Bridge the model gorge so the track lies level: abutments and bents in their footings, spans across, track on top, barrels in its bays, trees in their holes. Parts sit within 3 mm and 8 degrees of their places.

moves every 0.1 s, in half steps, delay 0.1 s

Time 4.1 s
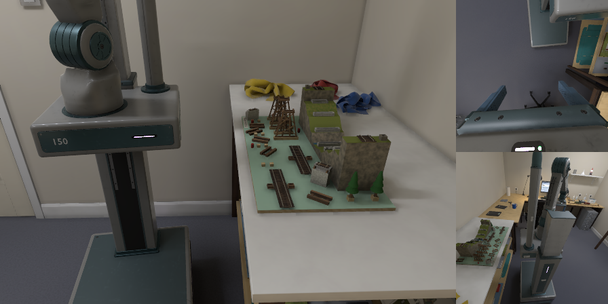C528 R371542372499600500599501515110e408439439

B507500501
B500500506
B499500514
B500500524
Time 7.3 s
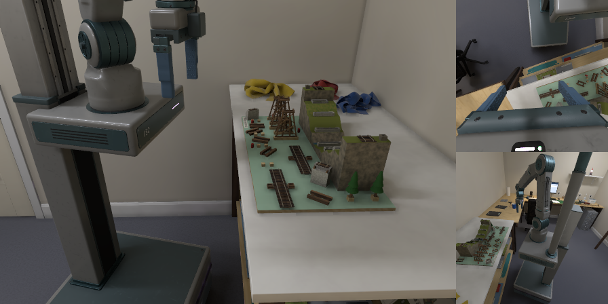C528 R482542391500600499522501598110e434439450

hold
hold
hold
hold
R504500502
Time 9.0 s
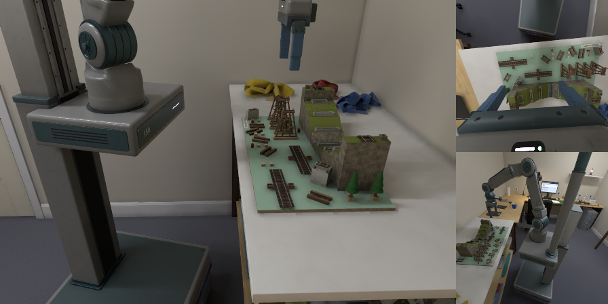C528 R537540433500600500496500600110e458445442

hold
hold
R496506508500502500460
R493514523500508500460
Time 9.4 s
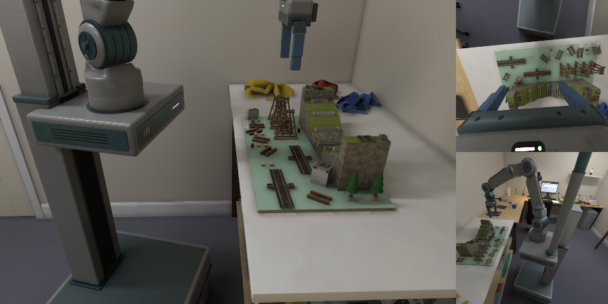C528 R537540433500600500497500600098e458445442

R487528557500522500460
R484542588500536500500
R478554613498544501500
R474556624498548501500
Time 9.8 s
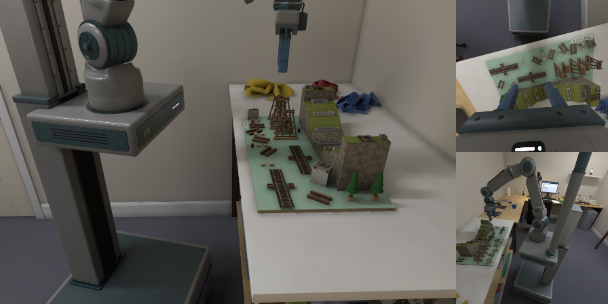C528 R534548449500600500519500598058e459444447

R472558628500550500500
R472556628500552500500
R474558627500552500500
R475558628500552500500
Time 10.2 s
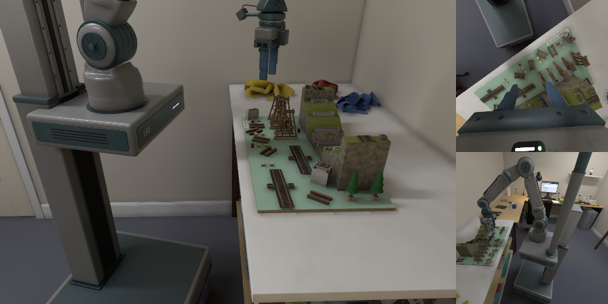C528 R529560476500600500552501585058e464446456

R474558627500552500500
R474556627500550500500
R474558621500548500500
R478558610499544498500e539530564
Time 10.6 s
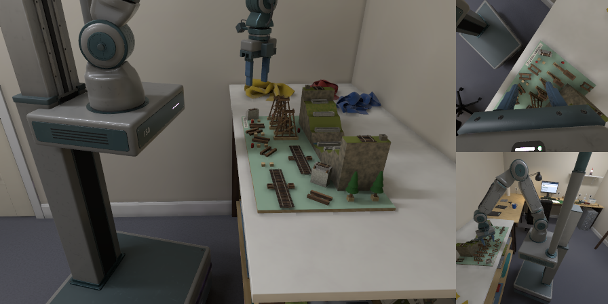C528 R523572502499600499579501562058e473451469

R483558578500532497500e536530554
R490556544502520499500
R495556517
R499556506
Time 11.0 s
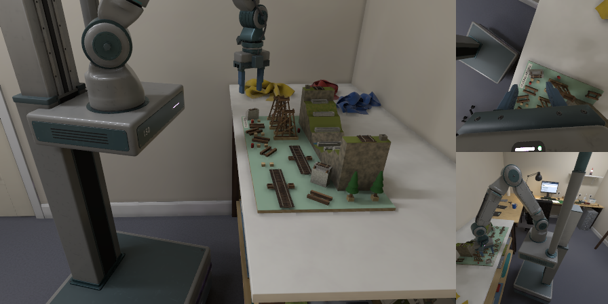C528 R521584513500600499588500548058e480457478

R500550500
R502540499
R500524497
R500510500
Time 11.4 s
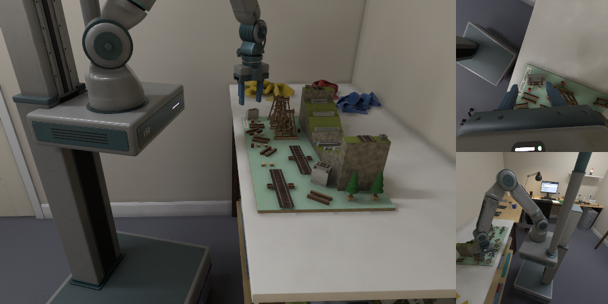C528 R521593513500600500588500548058e485461481

hold
hold
R500500500
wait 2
R499504498
R500512500
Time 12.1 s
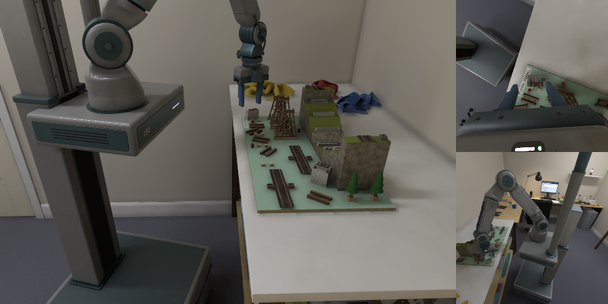C528 R521593513500600500588500548058e485461481

R505526503500504500500
R511538507502508499500
R511542507502508499500
R509536505502506499500
